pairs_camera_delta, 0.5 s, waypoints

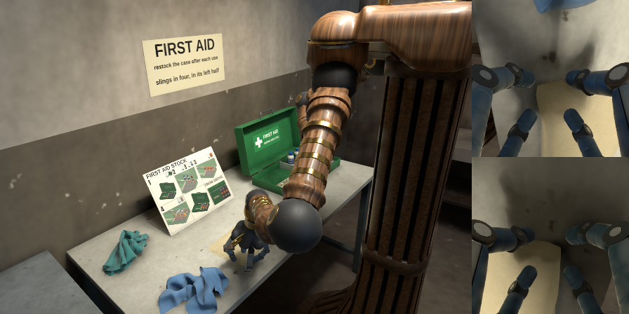R 305 254 1492, -16 83 54, 7 56 -83, 60, tips 0 -40 179, 40 0 179, 0 40 179, -40 0 179. L 34 381 1211, -13 83 54, -99 -7 -14, 60, tips 0 40 179, 40 0 179, 0 -40 179, -40 0 179. Base. Camera 1678, -5 -92 -40

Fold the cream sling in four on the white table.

R: position x=-15 y=-48 z=-10 rotation rx=-2.2 ry=-3.5 rz=-5.9 grip=+1 thumb thumb_x=+0 thumb_y=+0 thumb_z=+0 index index_x=+0 index_y=+0 index_z=+0 middle middle_x=+0 middle_y=+0 middle_z=+0 ring ring_x=-1 ring_y=+0 ring_z=+0 | L: position x=+4 y=-50 z=-4 rotation rx=-2.4 ry=-3.5 rz=-4.7 grip=+1 thumb thumb_x=+0 thumb_y=+0 thumb_z=+0 index index_x=+0 index_y=+0 index_z=+0 middle middle_x=+0 middle_y=-1 middle_z=+0 ring ring_x=+0 ring_y=+0 ring_z=+0 | base forward=+0 left=+0 turn_left=+0.0
